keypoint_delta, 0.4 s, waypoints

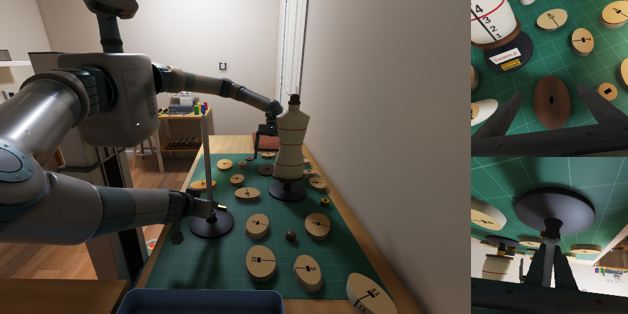R -88 455 654, 32 54 78, -92 0 38, 16. L 151 458 1042, -17 83 -53, -95 0 30, 112. Base. Camera 528, -1 40 92, 100 2 0

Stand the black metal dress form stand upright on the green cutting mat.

R499501500538498486464498516 L500500500499499500499500500 B500500500
